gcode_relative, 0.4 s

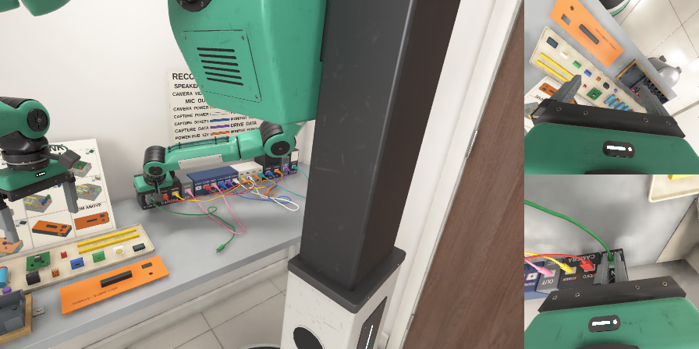R 609 19 51, 50 -7 -87, 15 99 0, 10. L 368 342 212, 0 0 -100, -41 91 0, 110. Base. Camera -291 397 548, 64 -66 -39, -70 -71 5

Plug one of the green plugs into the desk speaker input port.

T1 G91 G1 X15.6 Y-3.2 Z0.1 A0.0 B0.0 C0.0 S0.4
T2 G91 G1 X-0.4 Y0.0 Z0.2
M100 (base) -0.3 0.0 0.0
